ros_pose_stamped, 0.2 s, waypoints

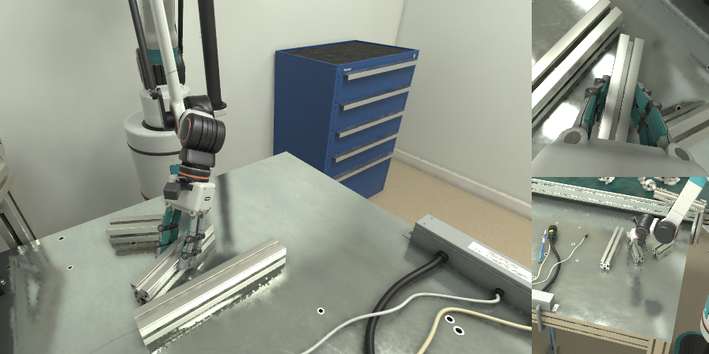R 550 -199 37, 23 -45 -86, -89 -45 0, 45. Camera 1012 -310 505, -68 50 -54, 59 81 0
pose: {position: {x: 0.5504, y: -0.1990, z: 0.0372}, orientation: {x: 0.823, y: -0.505, z: 0.222, w: 0.136}}
gripper: {position: 0.0446}

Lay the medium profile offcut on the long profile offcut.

pose: {position: {x: 0.5513, y: -0.1993, z: 0.0537}, orientation: {x: 0.820, y: -0.510, z: 0.220, w: 0.138}}
gripper: {position: 0.0303}
